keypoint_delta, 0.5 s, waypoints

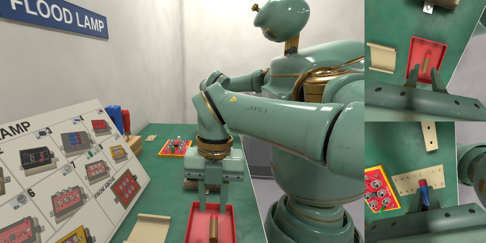R 135 282 793, 0 100 0, 98 0 -18, 17. L 55 287 366, -1 100 1, 99 1 -17, 30. Base. Camera 1137, -1 27 96, 100 3 0

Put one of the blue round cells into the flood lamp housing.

R468483407518500497485500503 L500486500500500500501500501 B500500501
